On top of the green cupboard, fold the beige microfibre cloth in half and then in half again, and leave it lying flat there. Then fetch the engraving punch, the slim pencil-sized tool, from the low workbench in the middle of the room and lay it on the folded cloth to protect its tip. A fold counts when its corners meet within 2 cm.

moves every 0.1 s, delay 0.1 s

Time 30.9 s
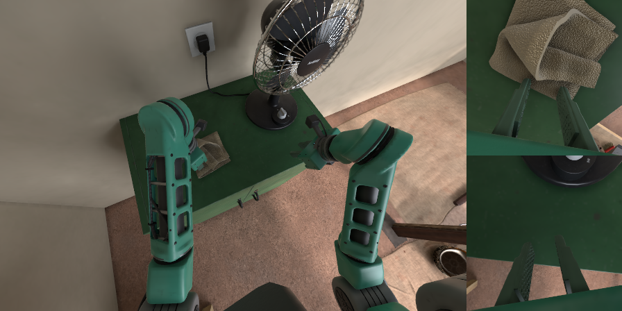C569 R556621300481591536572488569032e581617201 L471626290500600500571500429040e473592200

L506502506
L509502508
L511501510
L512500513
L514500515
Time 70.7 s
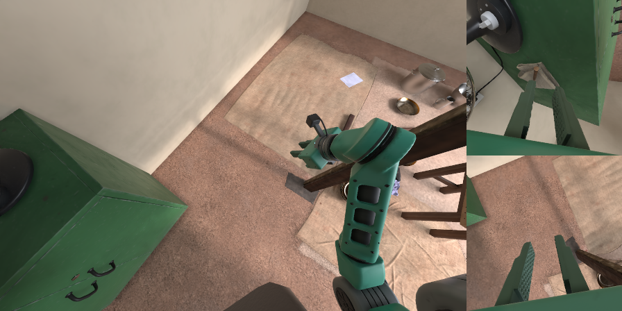C569 R556620300481591536572488569032e581616201 L365577219432573509524533409026e455603177

hold
hold
hold
hold
hold
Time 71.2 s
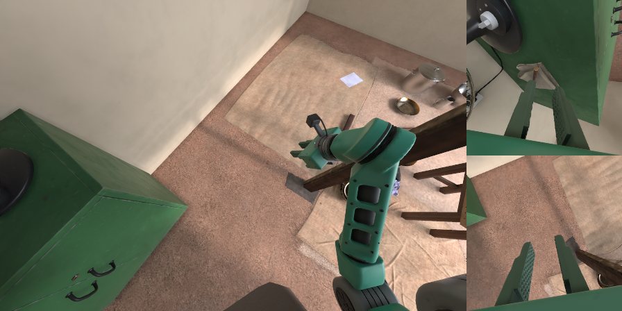C569 R556620300481591536572488569032e581616201 L365577220433573509524533409026e455603177

hold
hold
hold
hold
hold
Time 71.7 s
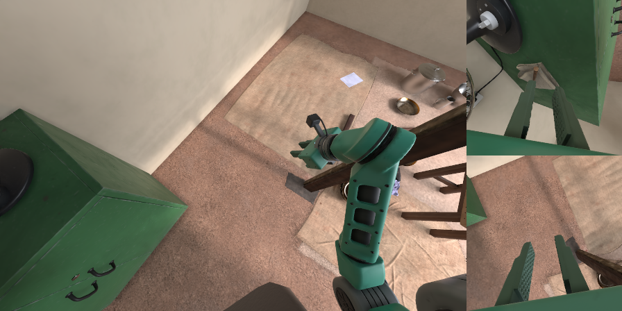C569 R556620300481591536572488569032e581616201 L364577220433573509524533409026e455603177

done
